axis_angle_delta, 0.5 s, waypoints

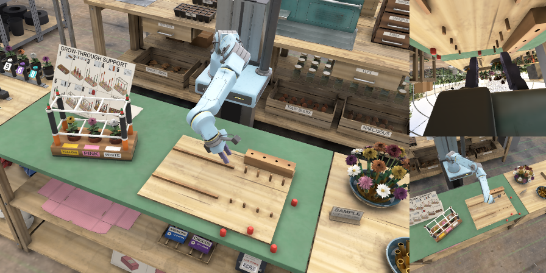R 709 251 138, -10 53 -84, -99 -17 2, 37. Base. Camera 1703 525 1064, -73 -27 -63, -39 92 5

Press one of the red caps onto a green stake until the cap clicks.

position: -1.2 15.3 -5.6; rotation: 0.38 -0.05 -0.93 33.9
base: 0.0 0.0 0.0
